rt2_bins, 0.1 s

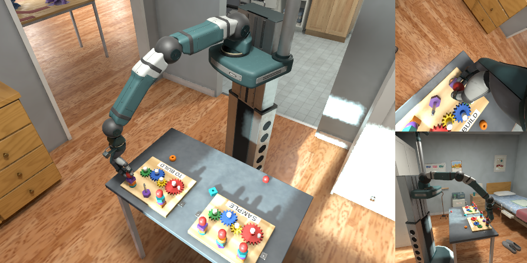R 677 69 102, -25 55 -80, 33 -73 -60, 25, tips 15 26 125, 21 66 125, 4 67 125. Base. Camera 852 863 1020, -42 -61 -67, -82 57 -2

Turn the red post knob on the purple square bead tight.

0 127 127 128 128 129 84 227 128 128 128 128 128 128 128 128 128 128 128 128
